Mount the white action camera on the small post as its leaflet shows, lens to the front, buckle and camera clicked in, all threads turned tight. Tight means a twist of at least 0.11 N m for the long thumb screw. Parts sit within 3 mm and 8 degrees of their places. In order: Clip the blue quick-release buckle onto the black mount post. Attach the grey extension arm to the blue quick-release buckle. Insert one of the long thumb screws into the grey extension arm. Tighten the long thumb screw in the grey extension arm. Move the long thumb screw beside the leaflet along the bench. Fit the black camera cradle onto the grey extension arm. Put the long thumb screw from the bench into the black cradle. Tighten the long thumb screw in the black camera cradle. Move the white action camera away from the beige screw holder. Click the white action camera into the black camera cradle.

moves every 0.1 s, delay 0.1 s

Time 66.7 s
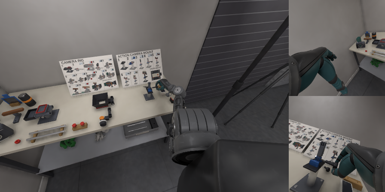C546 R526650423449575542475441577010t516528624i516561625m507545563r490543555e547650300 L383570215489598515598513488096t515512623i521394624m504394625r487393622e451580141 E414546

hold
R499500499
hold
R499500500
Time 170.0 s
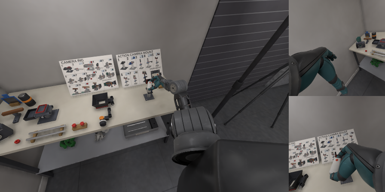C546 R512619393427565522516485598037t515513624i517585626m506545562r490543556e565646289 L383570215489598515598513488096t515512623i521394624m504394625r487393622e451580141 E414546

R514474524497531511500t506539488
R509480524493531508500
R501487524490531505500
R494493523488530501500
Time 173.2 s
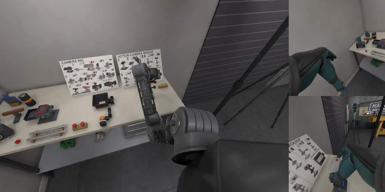C546 R511617417481577561596500529037t517513624i516585625m506545562r490543556e519644318 L383570215489598515598513488096t515512623i521394624m504394625r487393622e451580141 E414546

R499506500
R499506500
R500505500
R501504500
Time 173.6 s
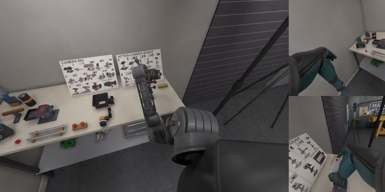C546 R510619417481577561596500529037t517513624i516585625m506545562r490543556e520644317 L383570215489598515598513488096t515512623i521394624m504394625r487393622e451580141 E414546

R501504500
R500505500
R500505500
R500505500
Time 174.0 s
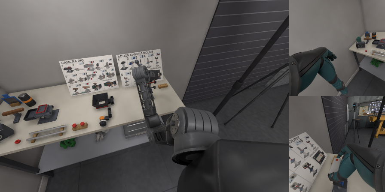C546 R511621417481577561596500529037t517513624i517585625m506545562r490543556e520645316 L383570215489598515598513488096t515512623i521394624m504394625r487393622e451580140 E414546

R500499499
R500499499
hold
hold
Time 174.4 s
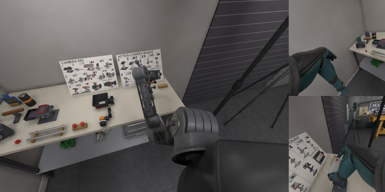C546 R511621417481577561596500529037t517513624i517585625m506545562r490543556e520645316 L383570215489598515598513488096t515512623i521394624m504394625r487393622e451580141 E414546

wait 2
R500501500
R500502500
R500504500
R500505500
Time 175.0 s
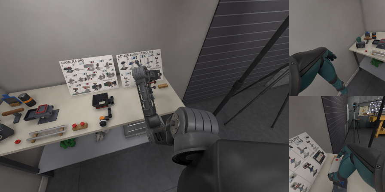C546 R511621417481577561596500529037t517513624i517585625m506545562r490543556e520645315 L383570215489598515598513488096t515512623i521394624m504394625r487393622e451580140 E414546

R500507499
R500508499
R500509499t500540488
R500511499
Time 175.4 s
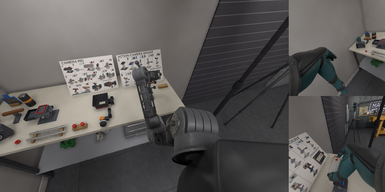C546 R511621417481576562596500529037t519513624i517585625m506545562r490543556e520645314 L383570215489598515598513488096t515512623i521394624m504394625r487393622e451580140 E414546

R500512499
R500501498500500500500
R500500498499500500500
hold
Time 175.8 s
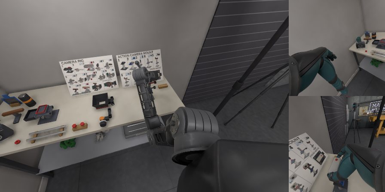C546 R511621417481576563596500529037t520513624i517585625m506545562r490543556e520646314 L383571215489598515598513488096t515512623i521394624m504394625r487393622e451580140 E414546

hold
hold
Rt502540488
hold
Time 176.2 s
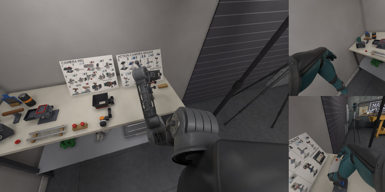C546 R511621417481576562596500529037t518513624i517585625m506545562r490543556e520645314 L383570215489598515598513488096t515512623i521394624m504394625r487393622e451580140 E414546

R499504500
R499505500499500499500
R499507499
R500508499
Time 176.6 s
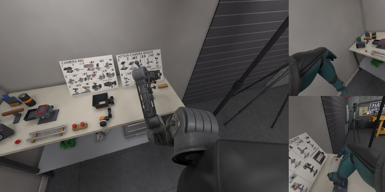C546 R511621417482576562596499529037t519513624i517585625m506545562r490543556e520645314 L383570215489598515598513488096t515512623i521394624m504394625r487393622e451580140 E414546

R500510499
R500511499
R499512499
R499513499
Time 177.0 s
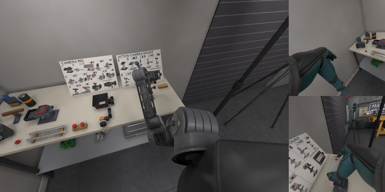C546 R511622417482576563596499529037t522513624i518585625m506545562r490543556e520646314 L383570215489598515598513488096t515512623i521394624m504394625r487393622e451580140 E414546

R499515498
R500516498
R500501498500500500500
R499500498498500500500
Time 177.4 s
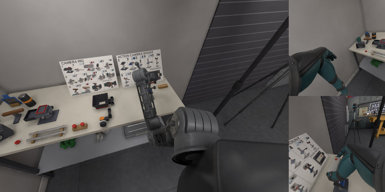C546 R511622417482575564596498529037t523513624i518585625m506545562r490543556e520646313 L383571215489598515598513488096t515512623i521394624m504394625r487393622e451580140 E414546

R499502499
hold
hold
hold
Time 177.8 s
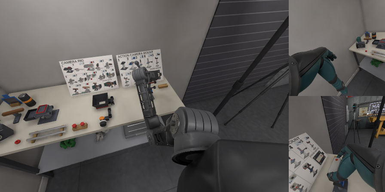C546 R511621417482576563596499529037t520513624i517585625m506545562r490543556e520645314 L383570215489598515598513488096t515512623i521394624m504394625r487393622e451580140 E414546

hold
hold
R499501499499499501500
R499499499
R499497500499500500500
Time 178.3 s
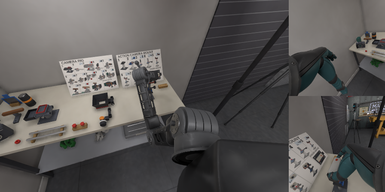C546 R511621417481576562595499530037t520513624i517585625m506545562r490543556e519645314 L383570215489598515598513488096t515512623i521394624m504394625r487393622e451580140 E414546

R500495501
R500494501t503540489i503459490
R500493500
R500500500
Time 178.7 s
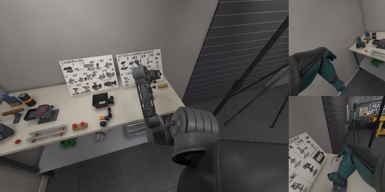C546 R511620417482577561596499529037t517513624i516585625m506545562r490543556e519645315 L383570215489598515598513488096t515512623i521394624m504394625r487393622e451580141 E414546

hold
Rt506541488
hold
R500499500
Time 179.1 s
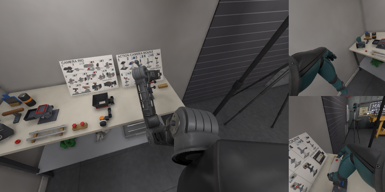C546 R511621417482577562596499529037t519513624i516585625m506545562r490543556e519645315 L383570215489598515598513488096t515512623i521394624m504394625r487393622e451580141 E414546

hold
hold
R499499499
R499500498
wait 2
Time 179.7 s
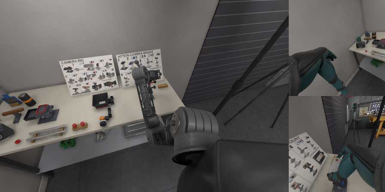C546 R510621417482577561596499529037t519513624i516585625m506545562r490543556e519645315 L383570215489598515598513488096t515512623i521394624m504394625r487393622e451580141 E414546

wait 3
Rt503524496i501476497
Rt500502500i500498500
Rt500498500i500502500
Rt500497500i501504500
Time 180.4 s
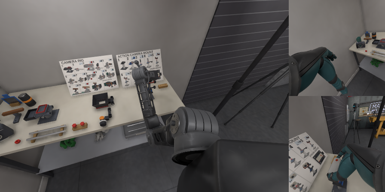C546 R510621416482577562596499529039t519511625i516586625m506545562r490543556e519645314 L383570215489598515598513488096t515512623i521394624m504394625r487393622e451580141 E414546

Rt499488499i500509500m500499502r500499502
Rt498480499i500516499m500499507r500499505
Rt497486500i499511500m500498507r500498508
Rt497495500i499502500m500499507r500498506
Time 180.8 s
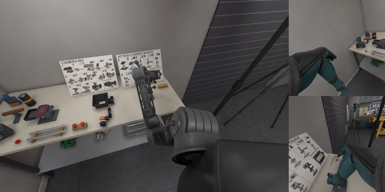C546 R510621416482577562596499529061t518496624i516600625m506544567r490542559e519645314 L383570215489598515598513488096t515512623i521394624m504394625r487393622e451580140 E414546

Rt498503500i499495500m500500505r500499505
Rm500500504
Ri500499500r500500502
hold
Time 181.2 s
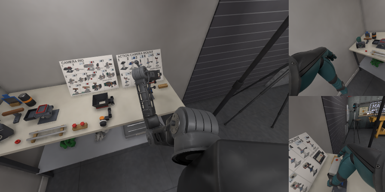C546 R510621416482577562596499529059t515497624i515597625m506543574r490540565e519645314 L383570215489598515598513488096t515512623i521394624m504394625r487393622e451580140 E414546

Rr500500501
R500499500
R500488499
R501476497501499501500
R504474496506494506500
R508484493513489511500
